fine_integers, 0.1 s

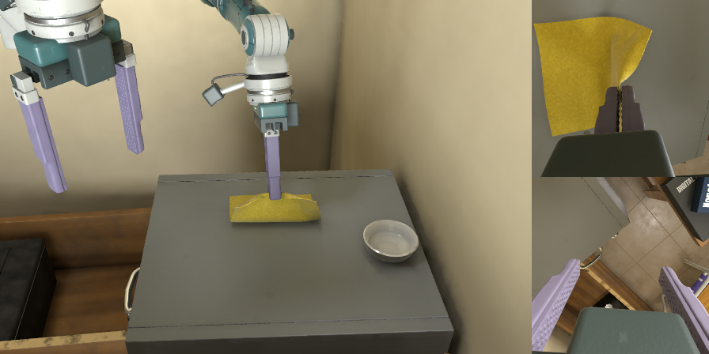R 346 -61 263, 0 0 -100, 0 -100 0, 80. L 340 212 65, 28 -22 -94, 73 -59 35, 3. Camera 779 -277 570, -55 59 -59, 73 68 0
34600,-6115,26339,-31402,-12,23,8000,34017,21230,6530,25342,12194,2257,250

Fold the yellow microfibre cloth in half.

34648,-6138,26342,-31419,-13,-4,8000,33946,21364,6697,25086,12084,2385,408
